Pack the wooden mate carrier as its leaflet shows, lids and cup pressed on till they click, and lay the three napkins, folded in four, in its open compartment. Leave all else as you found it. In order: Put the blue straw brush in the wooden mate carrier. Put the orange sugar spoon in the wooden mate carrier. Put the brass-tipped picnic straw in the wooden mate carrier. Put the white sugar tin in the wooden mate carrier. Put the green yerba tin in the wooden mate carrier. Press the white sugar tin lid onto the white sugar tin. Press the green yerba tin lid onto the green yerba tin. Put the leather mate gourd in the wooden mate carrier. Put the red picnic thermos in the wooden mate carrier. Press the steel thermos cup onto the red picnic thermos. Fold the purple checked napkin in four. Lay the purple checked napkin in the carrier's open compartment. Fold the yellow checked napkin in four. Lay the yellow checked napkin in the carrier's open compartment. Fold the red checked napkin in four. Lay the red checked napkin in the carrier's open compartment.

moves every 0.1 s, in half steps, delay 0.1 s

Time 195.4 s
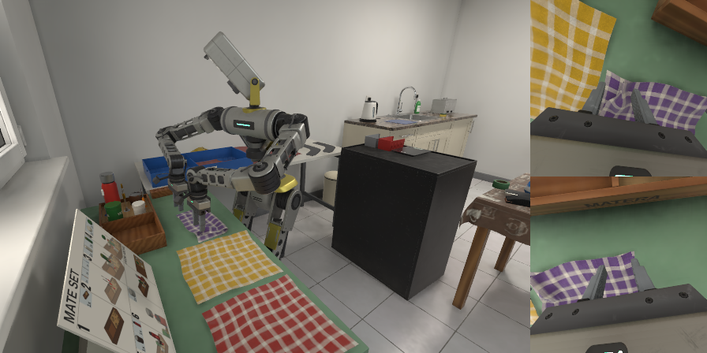C520 R402637510494600496438499578044e375569576 L435637469494600497438499579046e500572435

R517502493 L520494487500514498500
R524502490502500498506 L527490482500518498504
R529502487 L532488479500524498500
R531502485502500498506 L535486475500526498503
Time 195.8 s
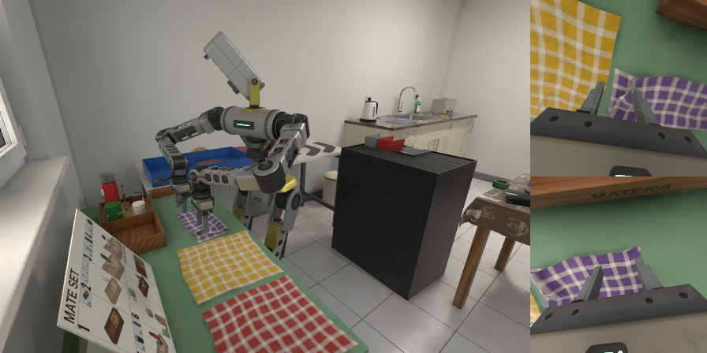C520 R406638508495600497438499578057e375571573 L440636465495600498448500585050e504570432

R533504485 L539486476501528496500
R533504485501500496505e503508468 L538486478501528496500
R533504485 L537486476501528496500
R531502485502500498506 L537486476501526496505
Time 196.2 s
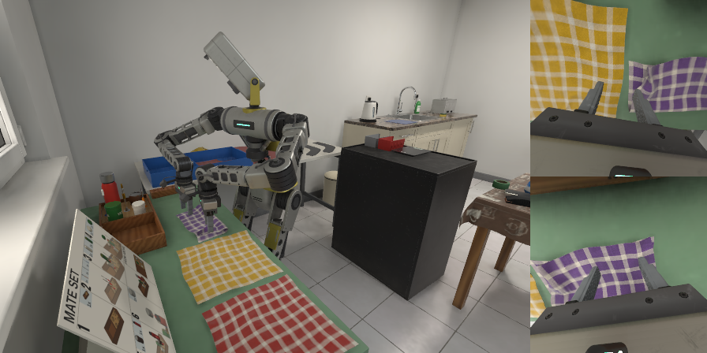C520 R414639504497600498438500578068e376574565 L449632460497600499470500595053e514566427

R533504485502500498500 L539488476501526496500
R533504485503500496505 L539488476501528496500
R529506487 L536486478500526498500e534476490
R526506488500500498500 L534488479500524498503
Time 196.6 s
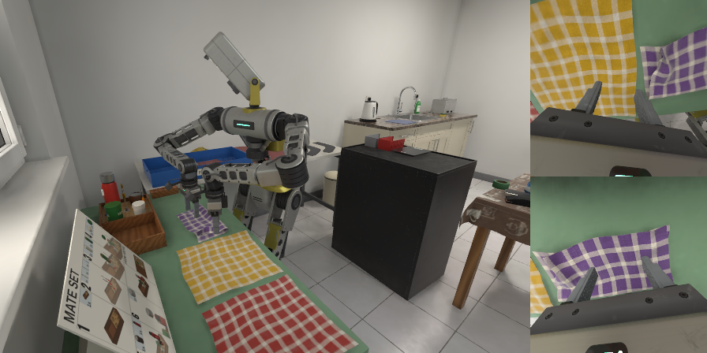C520 R421640501499600500438499578079e378578558 L457629455499600500489500599058e522562425

R520508491500500498500 L531492485500522498500
R513506494 L528494489500518498500
R509506493 L524494490500516498500
R509506495 L524496490500516498503
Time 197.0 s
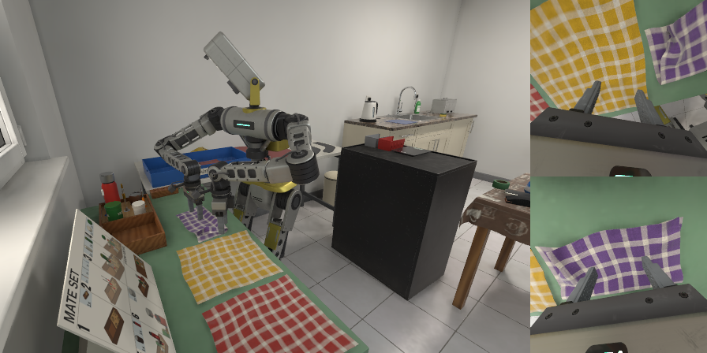C520 R424641499500600500438500578079e379580555 L463628452500600500504500600061e528559424

R509508497 L526498490500516500500
R509508497 L526498490500514500500
R507508495 L524496492500514500500
R507508495 L524496492500516500503
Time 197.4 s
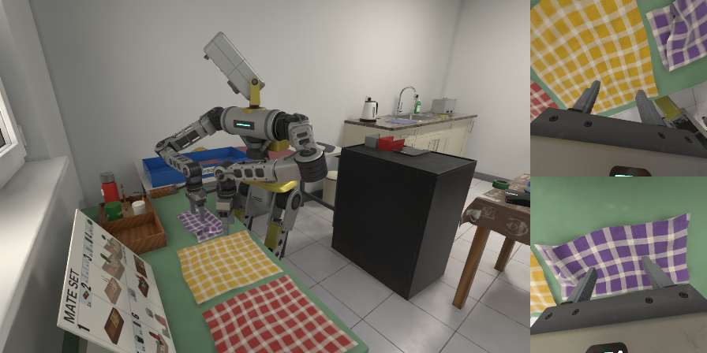C520 R426643499500600500438500578079e380581554 L469627450500600500515500599064e534558423

R507508497 L526496492500516500500
R507508497 L526498492500516500500
R505508497 L526498492500516500500
R505508497 L526496492500516500500
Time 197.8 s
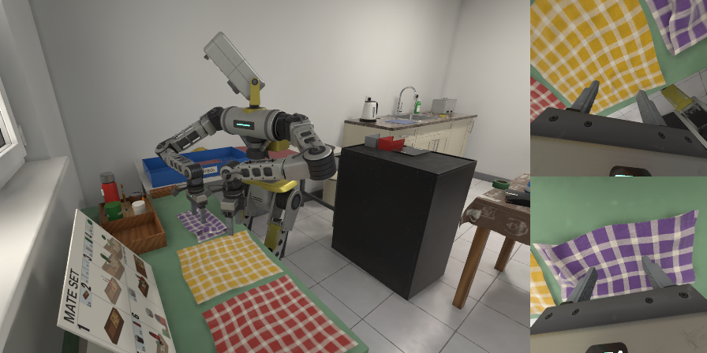C520 R427644498500600500438500578079e381582553 L474626448500600500526500597067e539557424

R504506499 L524496492500516500500
R504506499 L521498494500514500503
R502506498 L517498495500512500500
R502506498 L513498494500510500500
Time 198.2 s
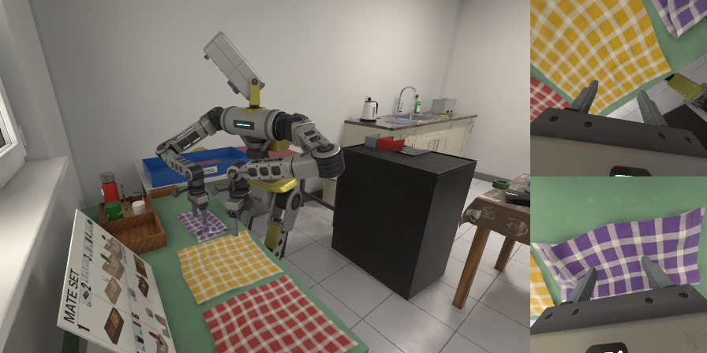C520 R428646497500600500438500578079e382583552 L478626447500600500537500593070e545556424

R504506499 L511500496500506498500
R504508499 L509500497500504498500
R502510498 L509500497
R502512498 L509500497500502500500
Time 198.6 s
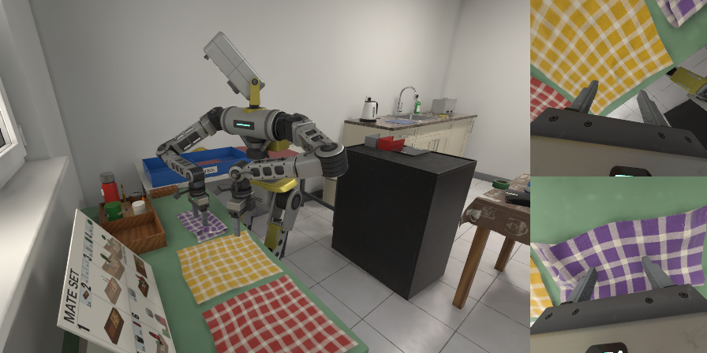C520 R429648497500600500438500578079e383584552 L481626446500600500541500591070e548555425

R502512500 L507500497500504500500
R500510500 L506500499
L504500499500502500500
hold
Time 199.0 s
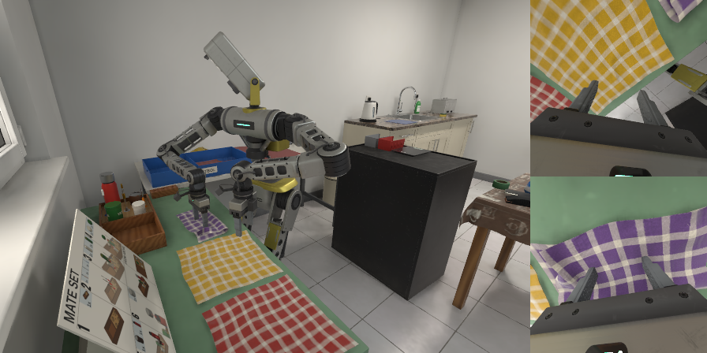C520 R429649497500600500438500578079e383585552 L482625445500600500543500590070e550555425

hold
hold
R498506500500500500494
hold
hold
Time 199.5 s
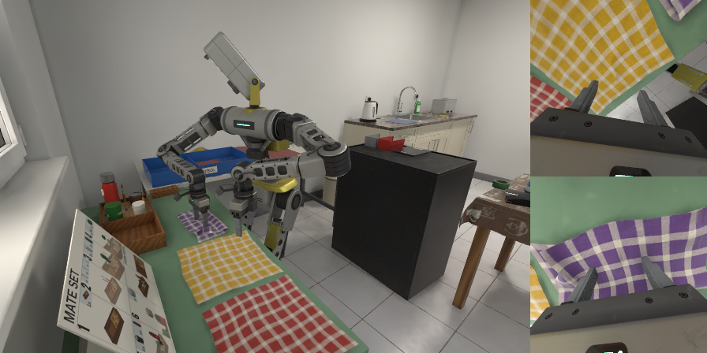C520 R429649497500600500438500578073e383585552 L482626445500600500543500590070e550555425

hold
R500506502500500500492
hold
hold
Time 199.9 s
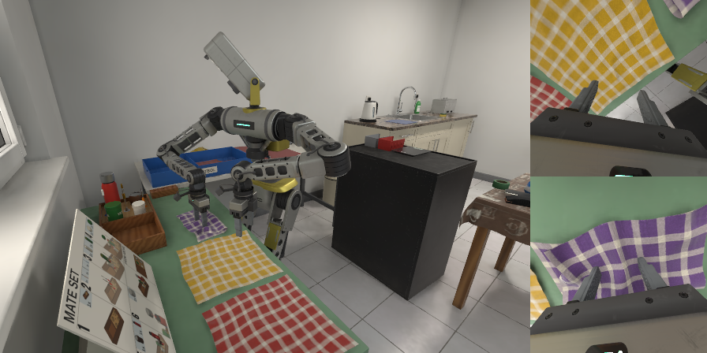C520 R429649497500600500438500578065e383585552 L482626445500600500543500590070e550555425

hold
R500506500500500500492
hold
hold
hold
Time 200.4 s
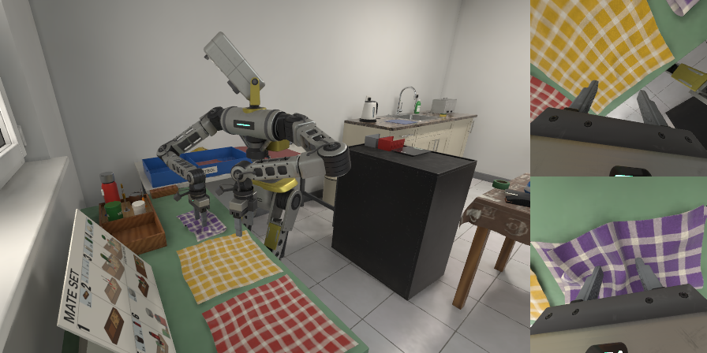C520 R429649497500600500437500578058e383585552 L482626445500600500543500590070e550555425

R500506502500502498491
hold
R500506502500500500500
hold
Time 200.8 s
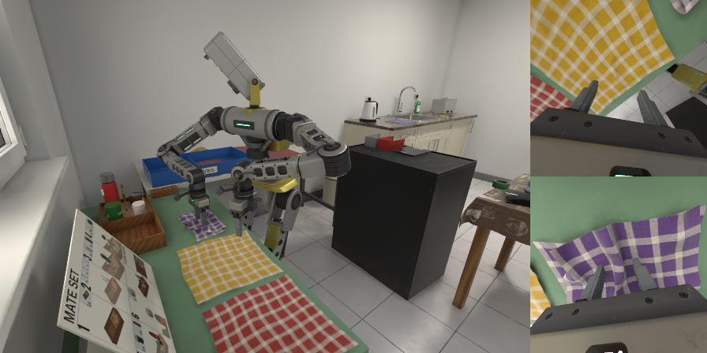C520 R429649497500600500438500578049e383585552 L482626445500600500543500590070e550555425

R500506502500500500493
hold
hold
hold
R500506502500500500490
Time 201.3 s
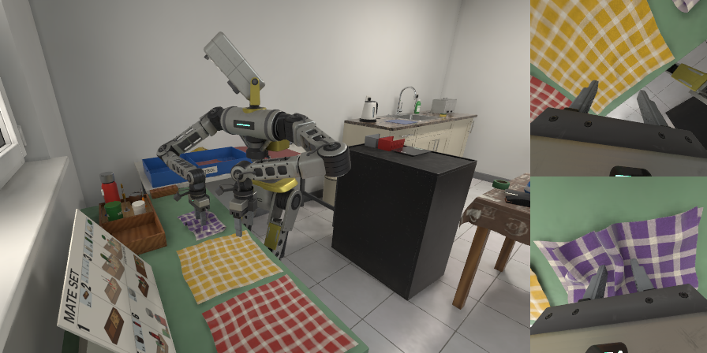C520 R429649497500600500438500578042e383585552 L482626445500600500543500590070e550555425

R500506502500500500490
R500506500500500498503
hold
R498506502502500500490
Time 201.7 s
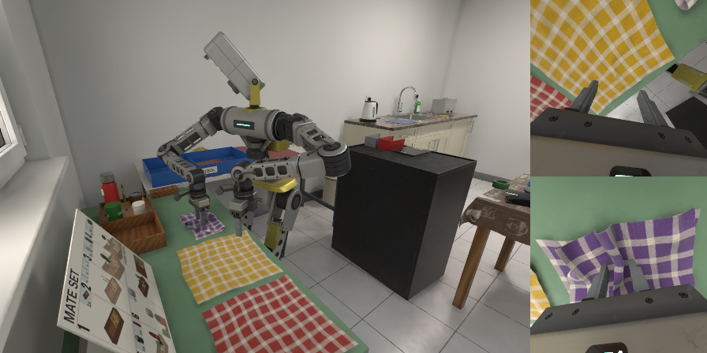C520 R429649497500600500438501578035e383585552 L482626445500600500543500590070e550555425

R498506502502500500490
R498506502500500500490
hold
hold
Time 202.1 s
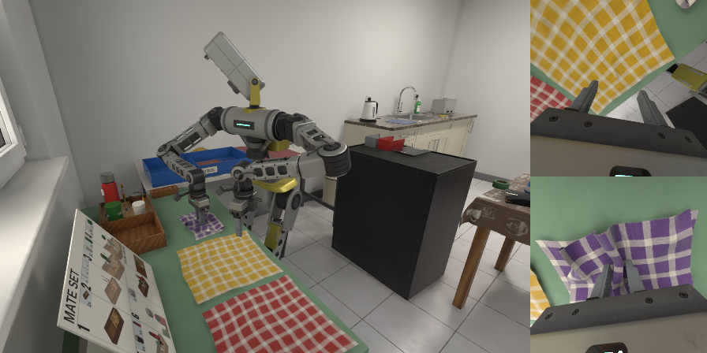C520 R429649497500600500437500578026e383585552 L482626445500600500543500590070e550555425

R500506502500502500492
hold
hold
R500506502500500500493
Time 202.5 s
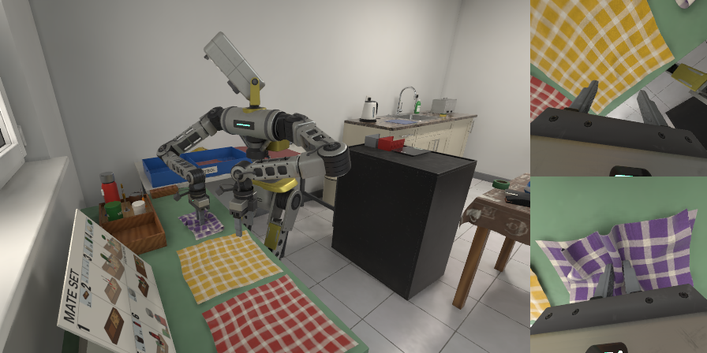C520 R429649497500600500438500578018e383585552 L482626445500600500543500590070e550555425

hold
hold
R500506500502500500493
R500506500502500500493
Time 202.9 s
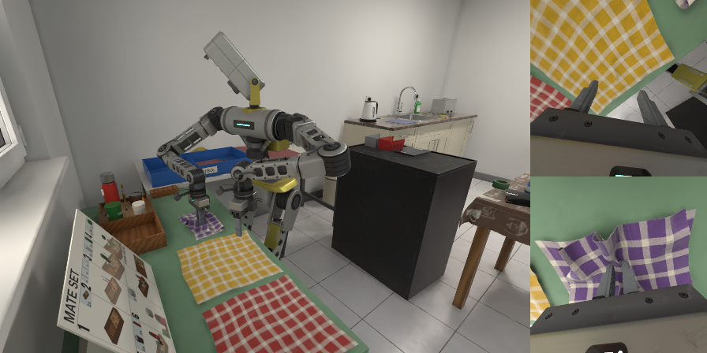C520 R429649497500600500438500578007e383585552 L482626445500600500543500590070e550555425

hold
R500508502500500498500
hold
hold
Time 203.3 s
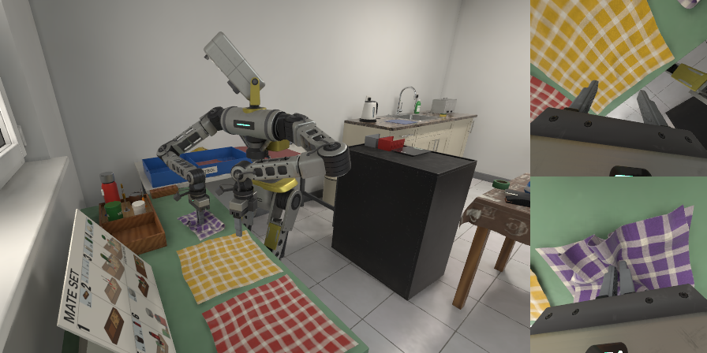C520 R429649497500600500438500578006e383585551 L482625445500600500543500590070e550555425

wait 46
R500500502
R500490502
R498480500
R498474500
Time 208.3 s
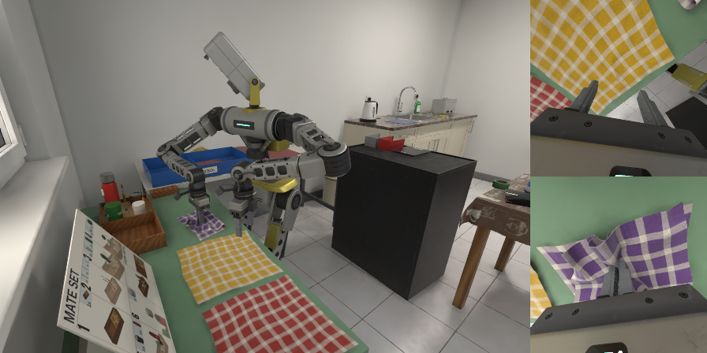C520 R429647497500600500438500578004e383584552 L482626445500600500543500590070e550555425

R500472500
R500472500500500500495
R500472500
R500472500
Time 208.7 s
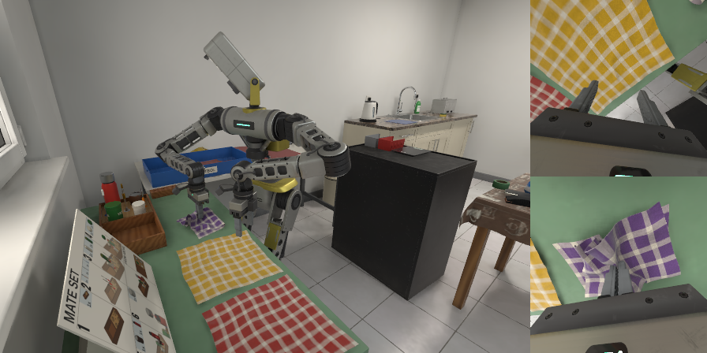C520 R429641497500600500438500578002e382582551 L482625445500600500543500590070e550555425

R500472500
R500472500
R500476500
R500482500
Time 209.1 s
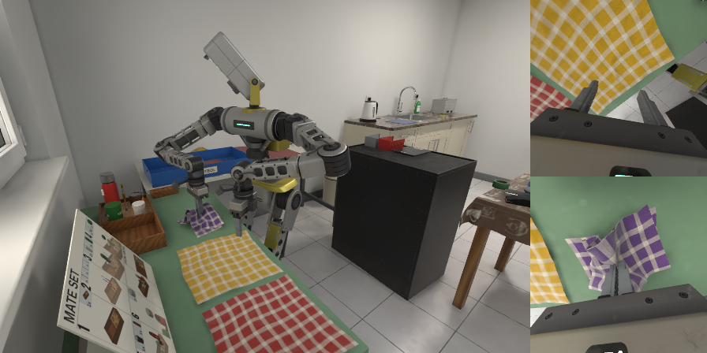C520 R429635497500600500438500578002e381580551 L482625445500600500543500590070e550555425

hold
R500498498
hold
R500500500
R500498500
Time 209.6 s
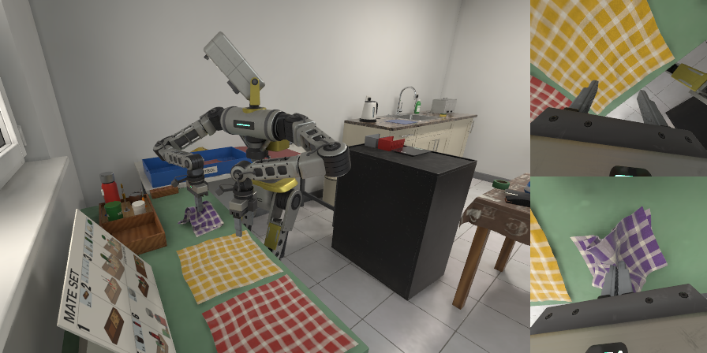C520 R429634497500600500438500578002e380579550 L482626445500600500543500590070e550555425

R498488500500498500500
R498476498500498502500
R496464497498496502500
R496454497498494502500
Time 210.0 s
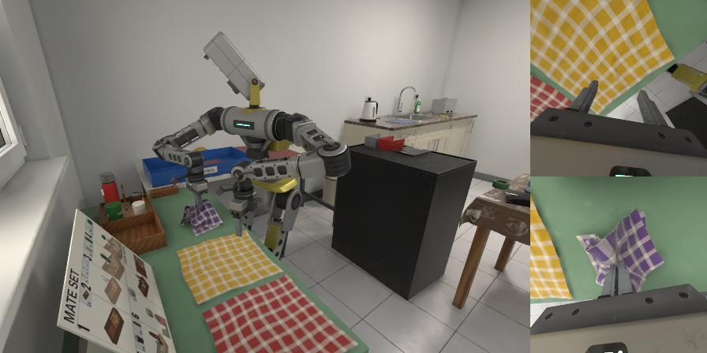C520 R429630497499600500437500578002e380578550 L482626445500600500543500590070e550555425

R494446497499494504500e488470488
R492446497499496504500
R491446494499494504500 L500500500
R487448492500494502500
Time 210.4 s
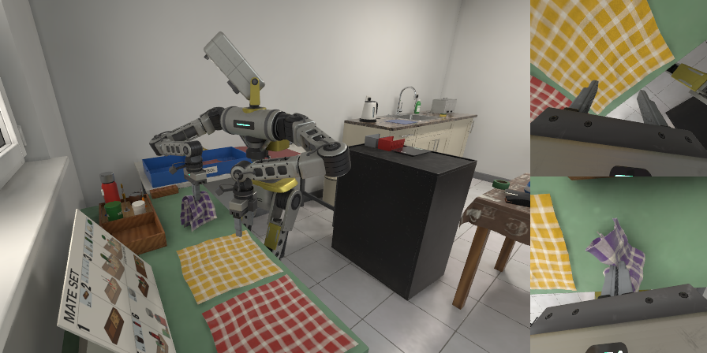C520 R427619496497600498434499575002e378573547 L482626445500600500543500590070e550555425

R482450489499490504500
R476456488499486506500e487458494
R470462485499476508500e487446494
R465466482498470510500e488454500
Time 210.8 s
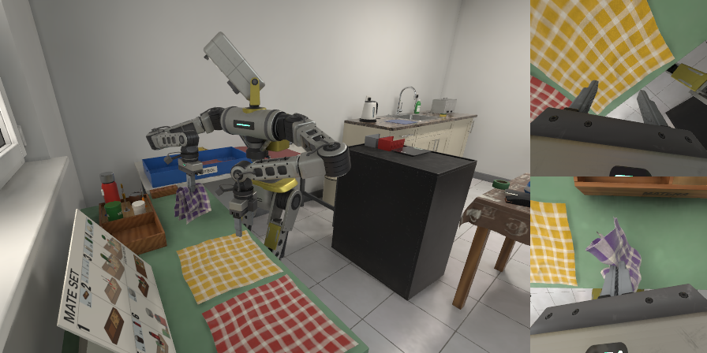C520 R423608494494600497427498569002e376566545 L482626445500600500543500590070e550555425

R459470479498468512500
R455474478498466514500
R453476476498466514500
R452478473498466512500
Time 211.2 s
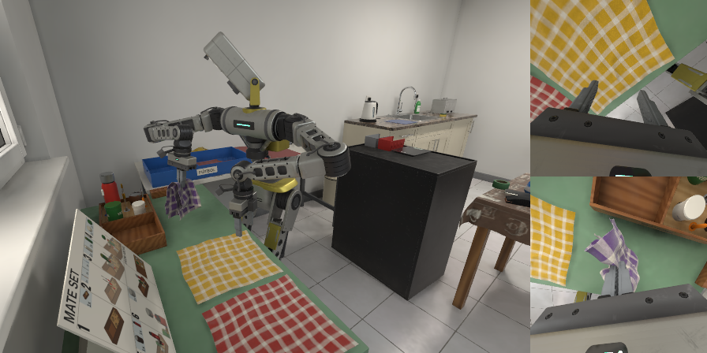C520 R413601488485599493412490546002e374557546 L482625445500600500543500590070e550555425

R452482473498466512500
R452484473498466512500
R452488473502466513500
R450490471504466511500
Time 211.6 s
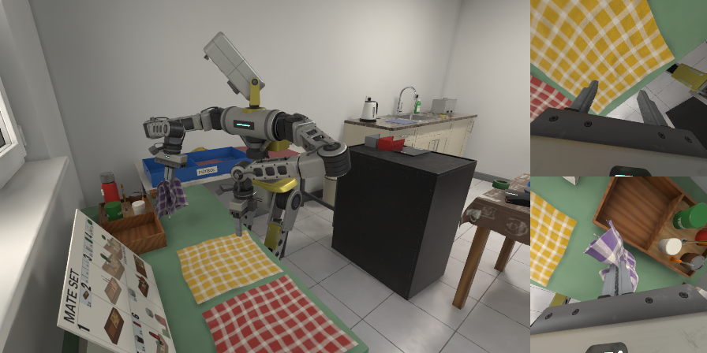C520 R402598483479597488404482522002e373553548 L482625445500600500543500590070e550555425

R450494471505466509500
R448498473505464509500
R450502471505464509500
R450502471507466509500
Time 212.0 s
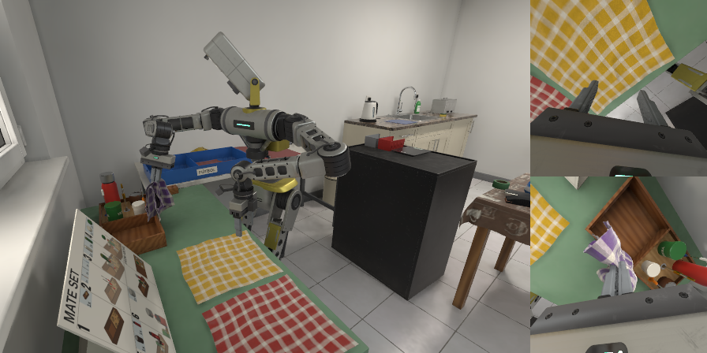C520 R391597477476596486403476496002e372551549 L482625445500600500543500590070e550555425

R454504472506466511500
R454506474505466509500
R454508472503472507500
R454510472503478507500
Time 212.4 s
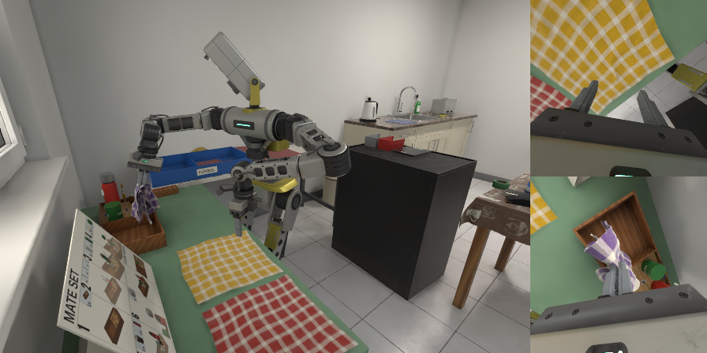C520 R381598471474595484408470473002e373551548 L482625445500600500543500590070e550555425

R454512472505478507500
R454514472505480507500
R456514472503480507500
R460514475503480507500
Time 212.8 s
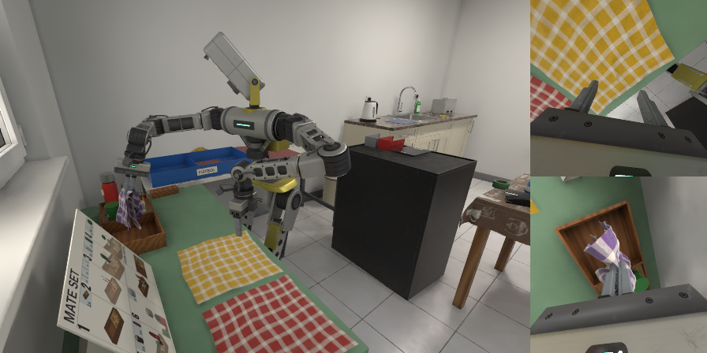C520 R371601464472594483415467459002e373551545 L482625445500600500543500590070e550555425

R467512480503484505500
R478508486501490504500
R489504494
R496500497500498500500
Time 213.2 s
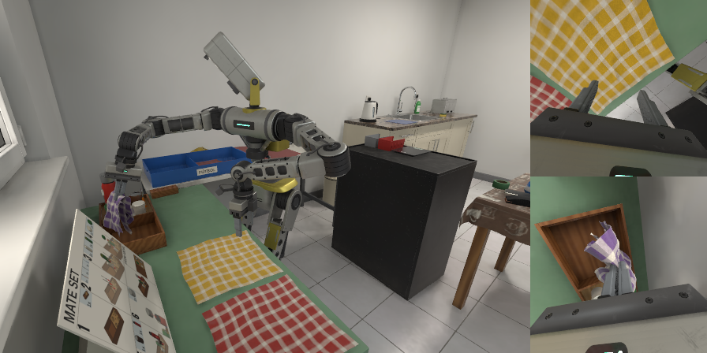C520 R365603461471594482420465451002e374552543 L482625445500600500543500590070e550555425

hold
hold
hold
hold
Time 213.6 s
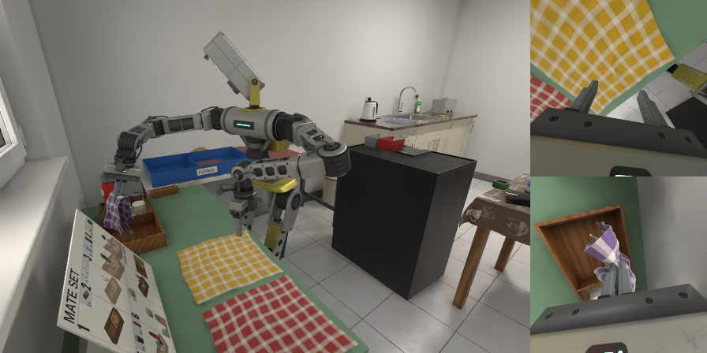C520 R365603461471594482420466451002e374552543 L482625445500600500543500590070e550555425

hold
hold
hold
hold
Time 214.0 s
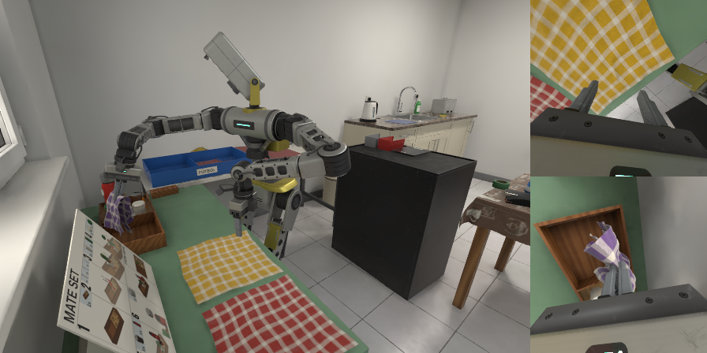C520 R365603461471594482420466451002e374552543 L482625445500600500543500590070e550555425

R491500494499500504500
R480498488494500509500
R467496480491500515500
R457494476488500520500
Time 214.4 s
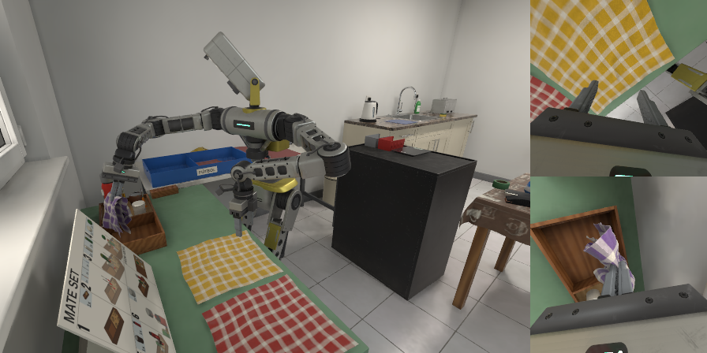C520 R361603459465591479422459453002e374552542 L482625445500600500543500590070e550555425

R448492471486498524500
R445494468483498526500
R445498468483500526500
R449500469486500524500
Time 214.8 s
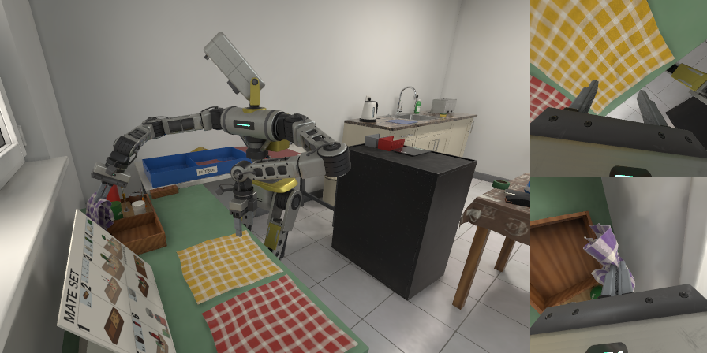C520 R350602452450581469431441458002e375553541 L482625445500600500543500590070e550555425

R452504472486500520500
R456510472487500518500
R460516475488500520500
R463520477488500520500
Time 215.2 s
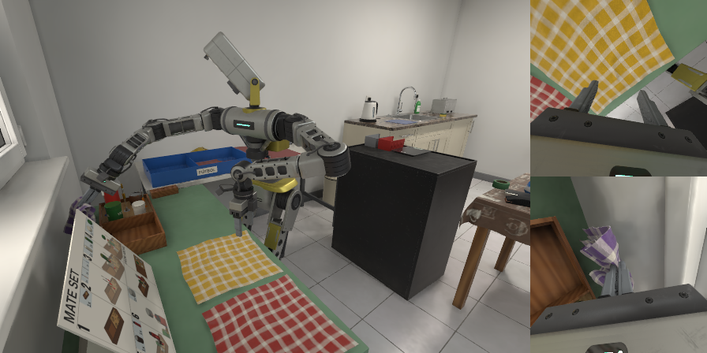C520 R341603447440571463439430463002e376555539 L482625445500600500543500590070e550555425

R472528483492500513500
R482534489
R491538494
R496536497
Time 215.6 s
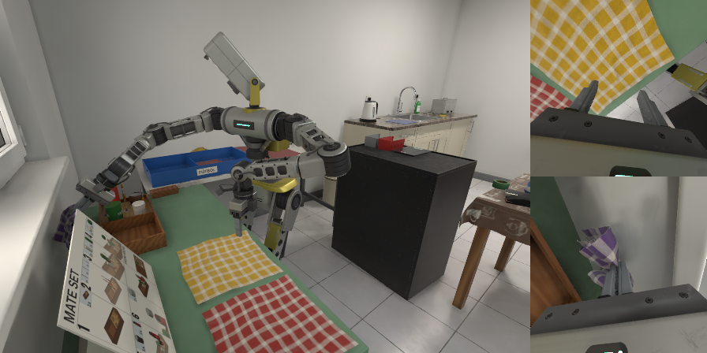C520 R335610444435564460445424466002e378559536 L482625445500600500543500590070e550555425

R500530500
R500522500
R500512500
hold
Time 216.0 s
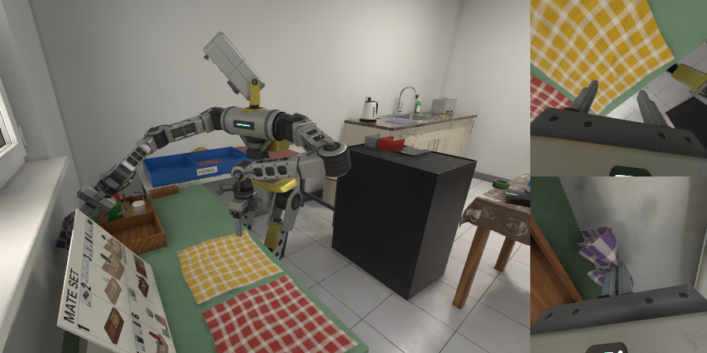C520 R335616444435564460445424466002e379562535 L482625445500600500543500590070e550555425

R500500500
hold
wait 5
R507502505
R516506511
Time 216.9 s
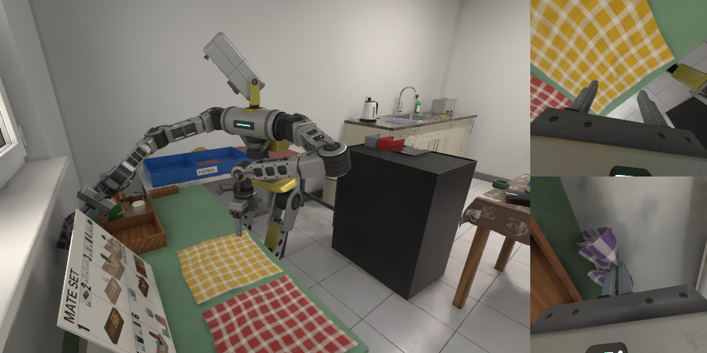C520 R335616444435565460445424466002e379562535 L482625445500600500543500590070e550555425

R526510517e493500515
R533512520e491496517
R535512522e492502521
R535512522e494508521
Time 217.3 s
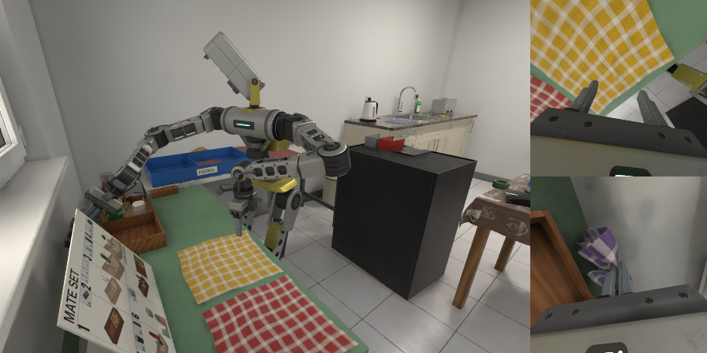C520 R340618447435564460445424467002e378562538 L482626445500600500543500590070e550555425

R536514524e495506519
R537516523
R535516522
R535516520502500498500
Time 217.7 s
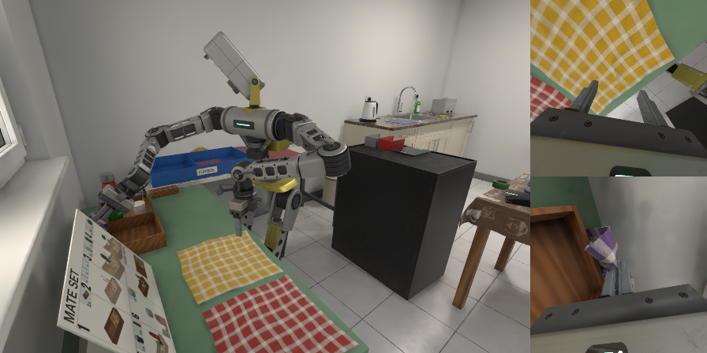C520 R349621452435564460445423467002e376564543 L482626445500600500543500590070e549555425

R533518522503500494500
R533520522503500492500
R533520520505500495500
R531520518505500495500
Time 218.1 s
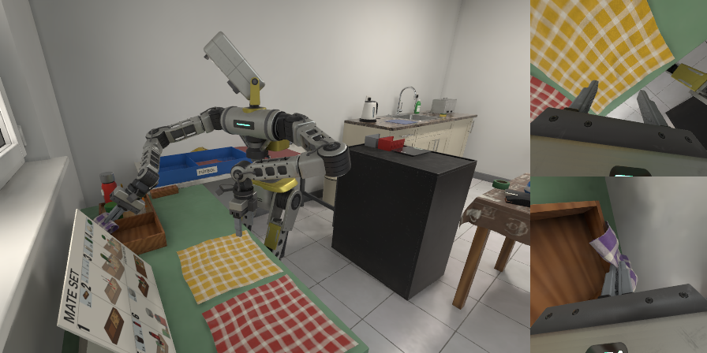C520 R356624456437567461442426465002e376565545 L482626445500600500543499590070e549555425

R531520520505500493500
R531522520505500493500
R528520517505500493500
R524520514505500493500
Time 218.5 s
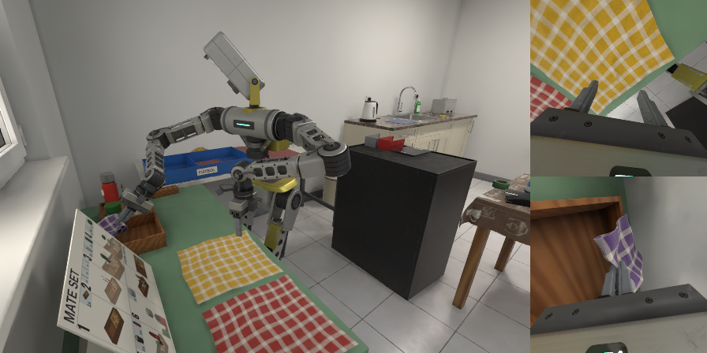C520 R363629460440571464439430463002e376567546 L482625445500600500543500590070e549555425

R522518514506500491500
R522520514506500491500
R518518513504500490500
R516514511503500492500
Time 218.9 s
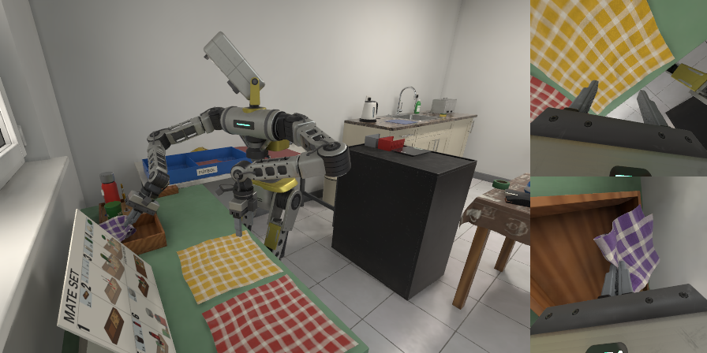C520 R368633464445577467434436460002e376569547 L482625445500600500543500590070e549555425

R509508506503500496500
hold
hold
hold
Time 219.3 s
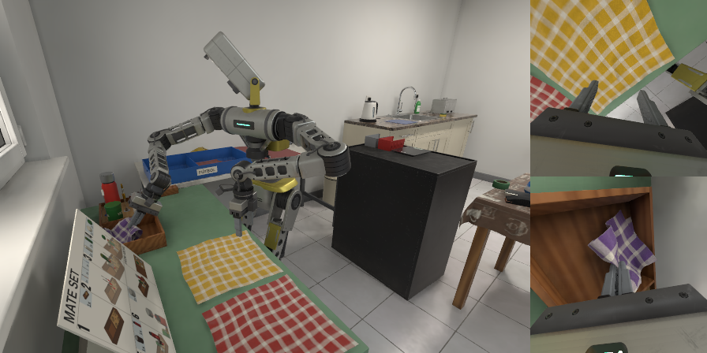C520 R370635465448579468433439459002e377569547 L482625445500600500543500590070e549555425

hold
hold
hold
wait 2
R506504503502500498500
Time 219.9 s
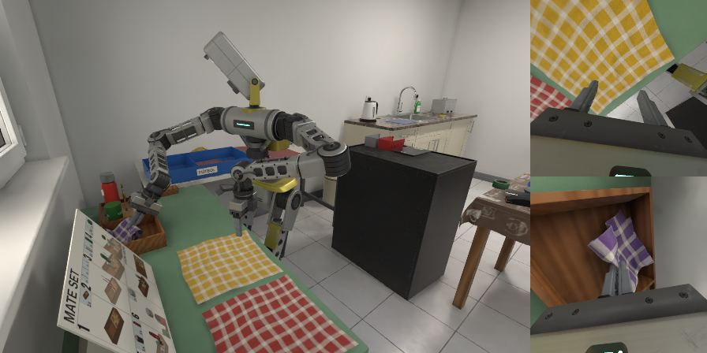C520 R370635465447579468433438459002e377569547 L482625445500600500543500590070e549555425

R511510508503500494500
R516516513506500491500
R518518515506500491500
R520518514506500491500
